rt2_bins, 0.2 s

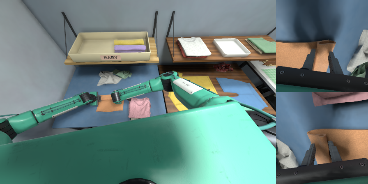R 526 85 36, 42 1 -91, -90 16 -42, 34. L 554 267 36, 42 -15 -90, 89 -11 43, 34. Base. Camera 121 -10 807, 49 -9 -87, -18 -98 0

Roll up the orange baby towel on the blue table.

0 131 127 135 131 151 129 176 130 128 134 132 153 126 176 128 128 128
